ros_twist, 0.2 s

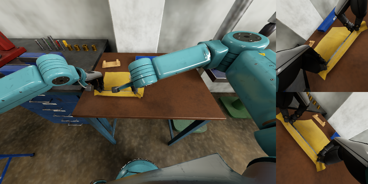R 478 -60 906, 0 0 -100, 100 -6 0, 0, tips 14 41 125, 22 50 126, 4 49 127. L 521 109 907, 0 0 -100, -90 44 0, 0, tips 14 -41 125, 22 -49 125, 5 -50 125. Base. Camera 179 -16 1268, 62 -13 -78, -20 -98 0

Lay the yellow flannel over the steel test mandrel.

right_twist: {linear: {x: 0.077, y: -0.023, z: 0.002}, angular: {x: 0.00, y: 0.00, z: 0.00}}
right_gripper: {position: 0.000}
right_thumb: {thumb_x: 0.000, thumb_y: 0.000, thumb_z: 0.000}
right_index: {index_x: 0.000, index_y: 0.000, index_z: 0.000}
right_middle: {middle_x: 0.000, middle_y: 0.000, middle_z: 0.000}
left_twist: {linear: {x: 0.082, y: -0.015, z: 0.000}, angular: {x: 0.00, y: 0.00, z: 0.00}}
left_gripper: {position: 0.000}
left_thumb: {thumb_x: 0.000, thumb_y: 0.000, thumb_z: 0.000}
left_index: {index_x: 0.000, index_y: 0.000, index_z: 0.000}
left_middle: {middle_x: 0.000, middle_y: 0.000, middle_z: 0.000}
cmd_vel: {linear: {x: 0.000, y: 0.000}, angular: {z: 0.00}}
